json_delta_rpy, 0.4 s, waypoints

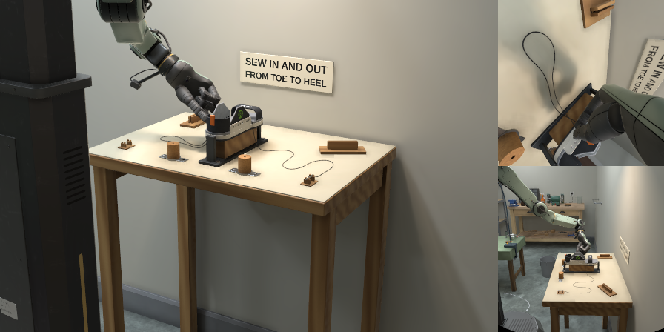R 565 113 890, -41 -77 -48, 89 -22 -41, 0, tips 17 45 151, 22 62 150, 8 53 82, -14 50 73. Base. Camera -889 -977 1380, 79 52 -33, 55 -83 1

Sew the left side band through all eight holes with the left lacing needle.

{"arm": {"position": {"x": -0.3, "y": -6.2, "z": 0.4}, "rotation": {"roll": -2.5, "pitch": -9.9, "yaw": 0.6}, "thumb": {"thumb_x": 2.2, "thumb_y": 9.9, "thumb_z": -2.4}, "index": {"index_x": 1.0, "index_y": -7.1, "index_z": -2.0}, "middle": {"middle_x": 0.0, "middle_y": 0.0, "middle_z": 0.1}, "ring": {"ring_x": 0.0, "ring_y": 0.0, "ring_z": -0.5}}}
